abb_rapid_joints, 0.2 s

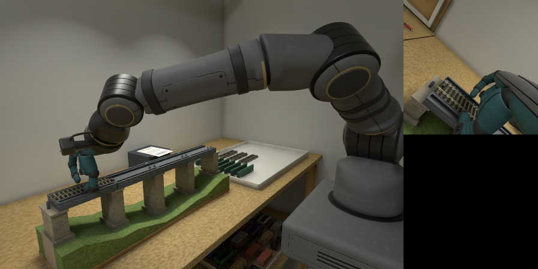R joints -86 53 -53 70 7 41 58, 470 440 978, 14 7 -99, 99 -3 13, 17, tips 14 17 91, 15 60 93, 5 34 53. Torso joints 539. Base. Camera 6 622 1181, 64 -74 -23, -76 -65 -1
MoveAbsJ [-86.2,53.4,-53.3,69.6,6.8,41.5,57.8], vmax, fine, tool0;
g_MoveTo 16.9;
Set_thumb [13.6,17.3,90.9];
Set_index [15.1,59.5,92.7];
Set_middle [4.5,33.9,53.5];
Set_torso [538.8];
Set_base [0.0,0.0,0.0];

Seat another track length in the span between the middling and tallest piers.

g_MoveTo 23.3;
Set_thumb [12.6,13.8,90.9];
Set_index [14.1,65.1,91.7];
Set_middle [5.0,34.9,58.0];
Set_base [-0.2,0.1,0.0];
